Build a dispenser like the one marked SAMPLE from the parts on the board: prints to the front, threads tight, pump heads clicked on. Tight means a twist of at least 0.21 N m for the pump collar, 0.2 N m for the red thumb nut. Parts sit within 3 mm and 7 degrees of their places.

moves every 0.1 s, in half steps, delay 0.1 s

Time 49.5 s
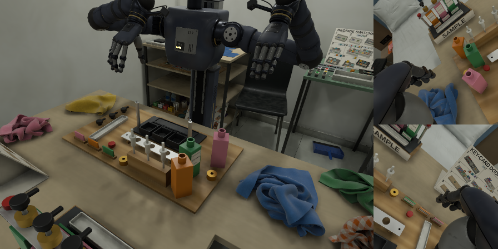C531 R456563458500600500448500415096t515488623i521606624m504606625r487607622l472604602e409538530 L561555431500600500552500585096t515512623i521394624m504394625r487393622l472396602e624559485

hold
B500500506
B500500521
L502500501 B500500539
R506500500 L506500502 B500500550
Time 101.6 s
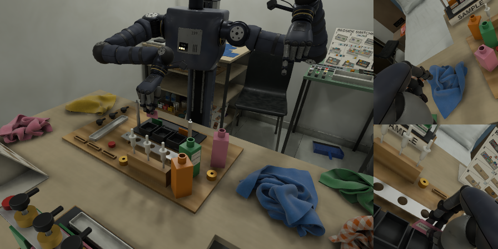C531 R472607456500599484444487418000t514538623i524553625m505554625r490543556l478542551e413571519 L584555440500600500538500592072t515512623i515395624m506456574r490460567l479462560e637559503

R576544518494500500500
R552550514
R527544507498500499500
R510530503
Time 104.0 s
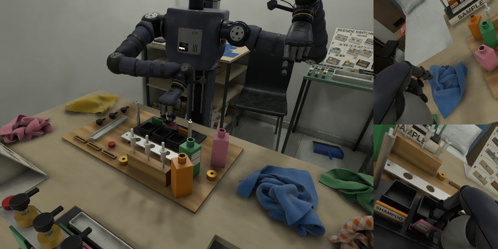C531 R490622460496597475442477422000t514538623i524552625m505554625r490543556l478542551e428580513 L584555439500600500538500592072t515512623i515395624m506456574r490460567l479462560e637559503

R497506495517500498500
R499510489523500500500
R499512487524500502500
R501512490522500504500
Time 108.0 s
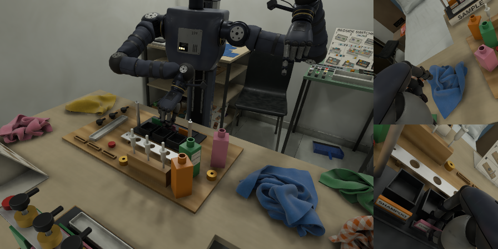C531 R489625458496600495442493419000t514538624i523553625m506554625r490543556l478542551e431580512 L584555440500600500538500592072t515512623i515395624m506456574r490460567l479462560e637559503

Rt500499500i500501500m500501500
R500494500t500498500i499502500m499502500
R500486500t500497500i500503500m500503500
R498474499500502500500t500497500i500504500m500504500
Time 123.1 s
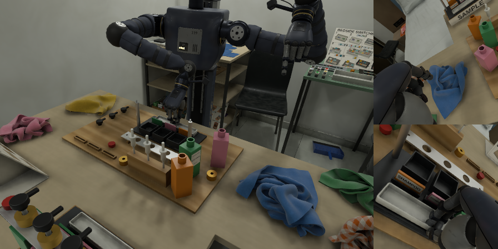C531 R496627469505600500443503418000t514540624i523553625m506553624r490543556l478542551e435548505 L584555440500600500538500592072t515512623i515395624m506456574r490460567l479462560e637559503

R501506502
R499502502498500501500
R500500500
hold
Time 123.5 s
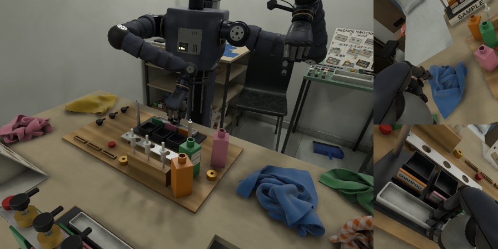C531 R496628470502600497443499418000t514540624i523553625m506553624r490543556l478542551e436551504 L584555439500600500538500592072t515512623i515395624m506456574r490460567l479462560e637559503

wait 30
Rt502517493i499491496m499492496
hold
Le494506492
Ri498492497m500493497 Le491518487
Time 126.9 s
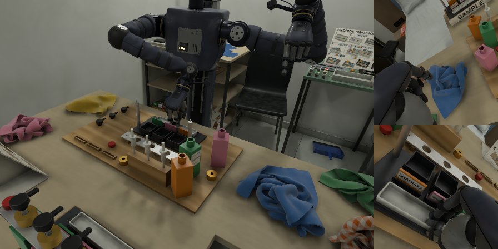C531 R497628470502600497443499418000t514540624i524553625m505553624r490543556l478542551e436551504 L584555439500600500538500593072t515512623i515395624m506456574r490460567l479462560e637559503

L500500500e485524479
Le485526479
Rt502514495i498493497m500494497 L499500498t500497501i500508502e481522477
Rt501505498i499497499m500498499e496508501 L483500487t500489502i500517502e495494488
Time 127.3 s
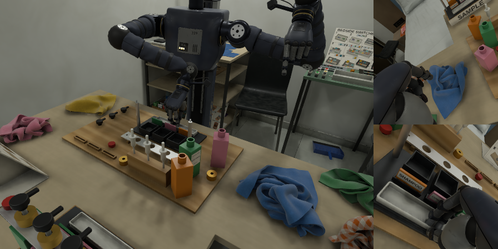C531 R497628470502600497443499418000t514540624i524553625m506553625r490543556l478542551e436551504 L584555439500600500538500592072t515512623i515395624m506456574r490460567l479462560e634564499

Rt500499500i500501500m500501500e493516502 L465500476t500489501i500516501e503458495
R499498502t500498500i500502500m500502500 L458504470t500488500i500511500e508446500
Rt500497500i500503500m500503500e496512501 L457510468t500491500i500510500e491480481
R500498500t500497500i500504500m499504500 L457514468t500489500i500510500
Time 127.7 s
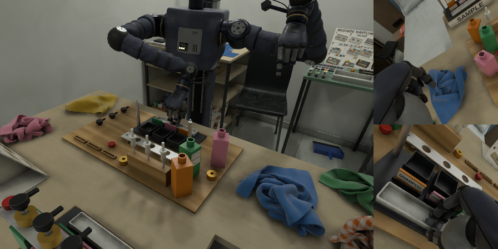C531 R496628470502600497443499418002t515538624i524555625m506555625r490543556l478542551e435552504 L577556435501600500538499592048t515498625i515414626m506456574r490460567l479462560e634558497

R501496498t500493500i500509500m500508500r500500503l500500502 L452520463499502502500t500488500i500504500
R498486499t500493500r500500504l501498505 L438526453t500490500i500503500
R495476503r500499504l501497506 L423532445t500493499i501511498m500500499r500500499l500499499
R480464505500496500500r500498506l500499503 L416536441t500499500i500502500m500501500l500499500
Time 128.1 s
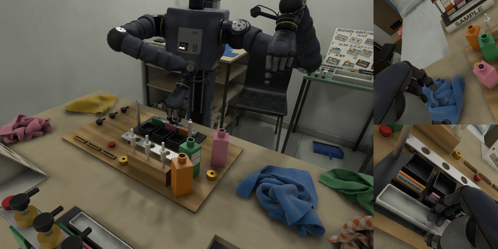C531 R497626470502600497443499418017t514531624i524563625m506563625r490543559l478541554e435553505 L565561426499600500539500592031t515485625i515422626m506456574r490460566l479461560e625563486

R460454510500494500500i499501500r500498504l500500502 L418538441498502499500t500494499i500506499l500500499
R435446518500490500500r500498503l500500502 L420540442t500501500i500495501m500500501l500500501
R417444526502488501500r500500502 L420540442t500501500
R406446527502486501500r500500502 L418540441i500496500
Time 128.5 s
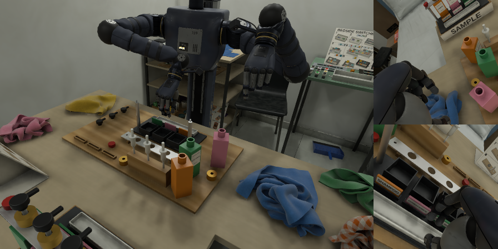C531 R486616473502600497448499415020t514529624i523564625m506564625r490540564l478540558e425547508 L548569413500600500540500592026t515482624i515425625m506457574r490460566l479461560e610569474

R404448528502486501500l501500501e404456574 L418542441
R404450528502486501500e407460585 L420544442500502500500l500500499
R404452528501486502500l500499501e409468596 L423544440
R402454528499488502500l500499501e414472608 L423544440
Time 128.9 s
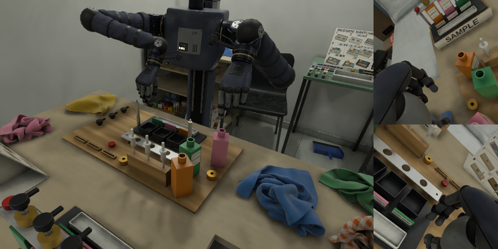C531 R466605479502600499457499410020t514529624i523565625m506564625r490541566l479540559e404538524 L530578400500600501541499591029t515484624i515423625m506457575r490460566l478461560e594573466

R402456528500488500500e423478618 L422546442e420512483
R402456528502486501500 L422546442
R402458528502486501500 L426546443498502501500
R400458527502488501500 L435542448
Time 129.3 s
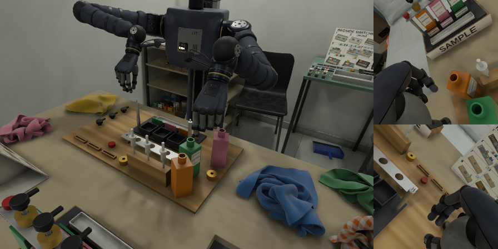C531 R445596485501600499466499406020t514529624i523565625m506564625r490540566l479539560e387533549 L514587388500600501541499591029t515484624i515423625m506457575r490460566l478461559e576573462

R399460529502488501500 L447536457
R399460529499486502500e478514622 L463526469
R399462529499486502500 L478520482
R399464529499486502500 L492510490
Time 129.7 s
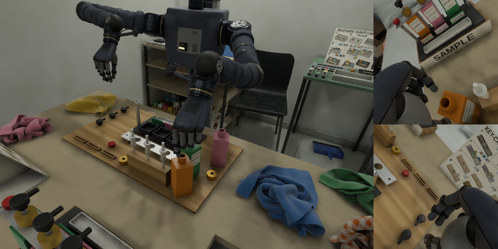C531 R423587491501600499475499403020t514529624i523565625m506564625r490540566l479539560e379536576 L503594380500600501542499591029t515484624i515423625m506457575r490460566l478461559e563571460

R402468528502486501500 L499504496
R413474525502488501500
R427484520501490502500
R445494514499494502500
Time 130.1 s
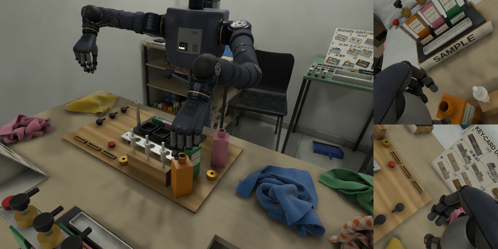C531 R404581497501600500484500401020t514529624i523565625m506564625r490540566l479539560e379542595 L502595379500600500542500591029t515484624i515423625m506457575r490460566l478461559e561571460

R464500509500496500500
R482502506
hold
hold
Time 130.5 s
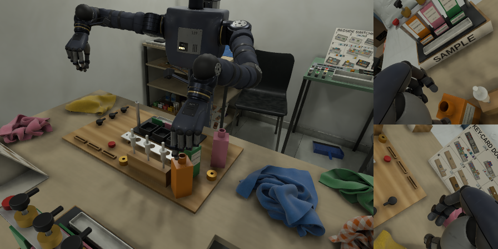C531 R397581498501600500487500401020t514529624i523565625m506564625r490540566l479539560e379544600 L502595379500600500542500591029t515484624i515423625m506457575r490460566l478461559e561571460

L502502501t500499500
L502510501t500495500i500504500
L502520501
L502526499t500495500i500504500
L502526499t500496500i500504500
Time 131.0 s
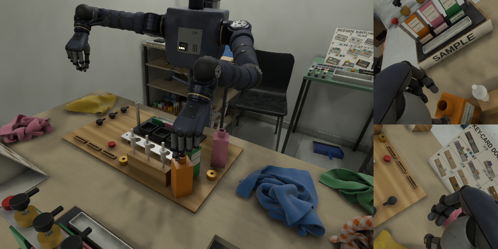C531 R397581499501600500487500401020t514529624i523565625m506564625r490540566l479539560e379544600 L503597379500600500542500591024t515480624i516426625m506457575r490460566l478461559e561572461

L502520501t500496500
L499514502t500496500i500503500
Lt500496500i500504500
L500502500t500496500
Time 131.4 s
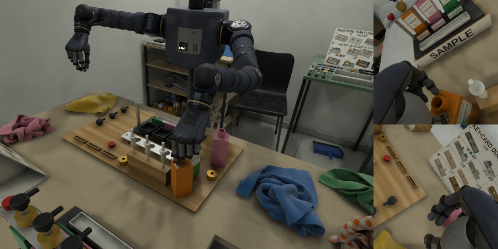C531 R397581498501600500487500401020t514529624i523565625m506564625r490540566l479539560e379544600 L503601379500600500542500591018t515476624i516429625m506457575r490460566l478461559e562575461

Lt499496500i499504500
Lt499496500i499503500
Lt500496500i500504500
Lt500496500i500504500
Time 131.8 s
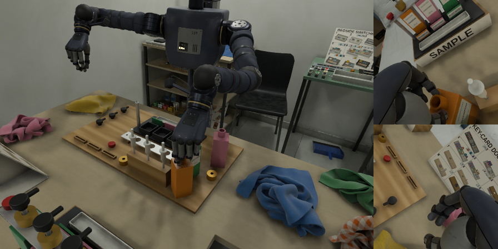C531 R397581498501600500487500401020t514529624i523565625m506564625r490540566l479539560e379544600 L503602379500600500542500591011t515471624i515434625m506457575r490460566l478461559e562575461

Lt500499500i500501500
Lt502485495i502514495m500500498r500500499l501500499
L500498500t504471488i505527488m500500497r500500497l501500497
L500490500t505463482i507535482m500500497
L500476500m500500497r500500497l501500497
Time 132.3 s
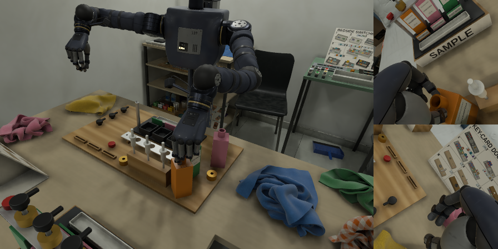C531 R397581498501600500487500401020t514529624i523565625m506564625r490540566l479539560e379544600 L503602379500600500542500591007t515468624i516436625m506457573r490460564l479461558e562575461

L500456500m500500497r500500497
L499436502m500500497l500500498
L499416502498502499500m500500497r500500497l500500498
L499400504498506499500
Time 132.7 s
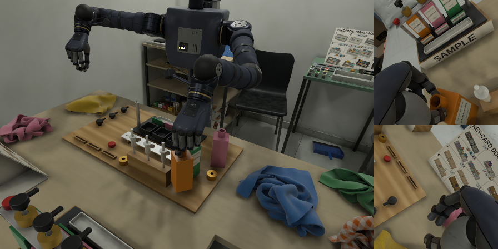C531 R397581498501600500487500401020t514529624i523565625m506564625r490540566l479539560e379544600 L503594379500600500542500591006t515467624i515436625m506456569r491460561l479461555e561571460

L500396516498516499500m500500497r500499497l500499498
L500398533498528501500
L500410554497534503500m500500497r499499498l500499498e526474494
L500424572497536503500e537490499
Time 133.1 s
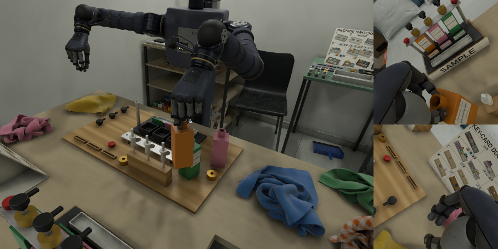C531 R397581498501600500487500401020t514529624i523565625m506564625r490540566l479539560e379544600 L502575382500600499549501587006t515467624i515436625m506456566r491459558l479460553e561561458

L499448589497536503500
L497468598497536503500m500499499r500498499l500499499
L497488605497536503500
L497504607499534504500
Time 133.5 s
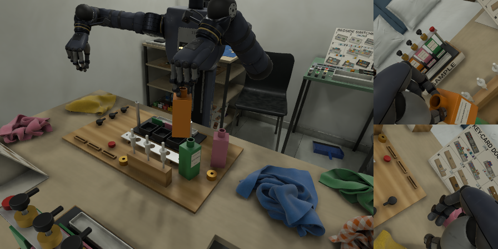C531 R397581498501600500487500401020t514529624i523565625m506564625r490540566l479539560e379544600 L502560400496600495572506569006t515467624i515436625m506456563r490458556l478459551e569563459

L497522605501534504500
L498536601501536504500
L498550595501536504500
L498564586501536504500
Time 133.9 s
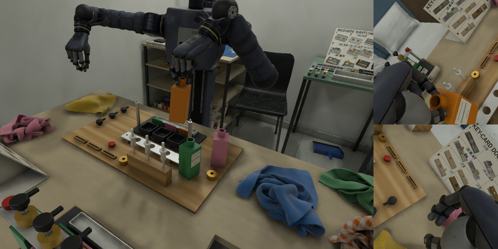C531 R397581498501600500487500401020t514529624i523565625m506564625r490540566l479539560e379544600 L501562420492600494585509551007t515467624i515436625m506455563r490457556l478458551e577573462

L498582570501536504500
L499590551501532504500
L501588529501522502500
L501574511
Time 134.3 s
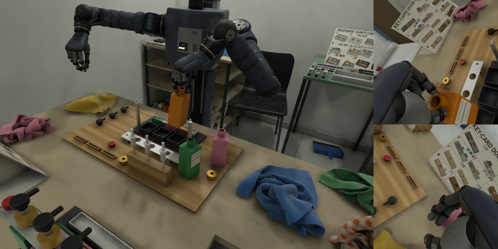C531 R397581498501600500487500401020t514529624i523565625m506564625r490540566l479539560e379544600 L501579437488599496596513525007t515467624i515436625m506455563r490457556l478458551e584586469

L499554502
L500534500
L500516500
L500504500
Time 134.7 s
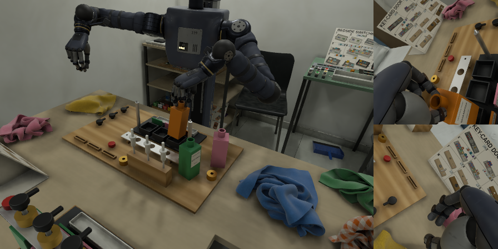C531 R397581498501600500487500401020t514529624i523565625m506564625r490540566l479539560e379544600 L501591439488599497597513521007t515467624i515436625m506455563r490457556l478458551e588592473

hold
hold
L500500500
L498502499501502502500
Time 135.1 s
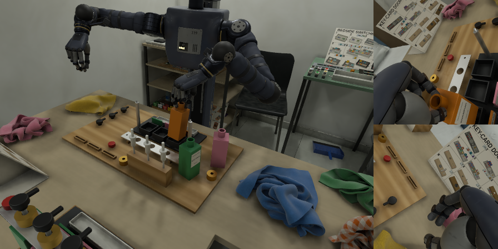C531 R397581498501600500487500401020t514529624i523565625m506564625r490540566l479539560e379544600 L501592439488599497597513521007t515467624i515436625m506455563r490457556l478458551e588592473

L498508499
L502514501
L508512502
L512506503
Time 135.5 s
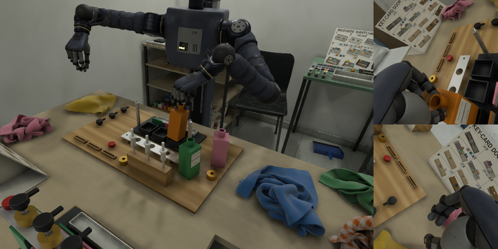C531 R397581498501600500487500401020t514529624i523565625m506564625r490540566l479539560e379544600 L501594439487599498597514520007t515467624i515436625m506455563r490457556l478458551e588593474

L506506502499500498500
L496510499500500494500
L488514497503500490500
L482518497503500488500
